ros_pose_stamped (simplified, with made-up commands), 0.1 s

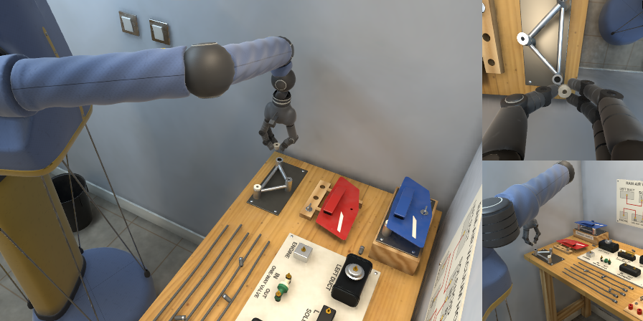R 801 183 111, 0 1 -100, -92 39 1, 13, tips 0 -18 176, 15 18 178, -15 18 178. Base. Camera 793 -991 1067, -8 74 -66, 99 11 0
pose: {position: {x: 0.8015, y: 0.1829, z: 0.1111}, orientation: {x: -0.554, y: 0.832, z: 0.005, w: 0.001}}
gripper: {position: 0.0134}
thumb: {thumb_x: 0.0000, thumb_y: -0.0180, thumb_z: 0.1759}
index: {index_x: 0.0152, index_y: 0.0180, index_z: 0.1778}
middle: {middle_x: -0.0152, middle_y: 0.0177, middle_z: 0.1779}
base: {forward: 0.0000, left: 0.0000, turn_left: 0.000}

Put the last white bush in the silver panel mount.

pose: {position: {x: 0.8035, y: 0.1821, z: 0.1061}, orientation: {x: -0.554, y: 0.832, z: 0.004, w: 0.001}}
gripper: {position: 0.0000}
thumb: {thumb_x: 0.0000, thumb_y: -0.0095, thumb_z: 0.1730}
index: {index_x: 0.0152, index_y: 0.0112, index_z: 0.1757}
middle: {middle_x: -0.0152, middle_y: 0.0107, middle_z: 0.1757}
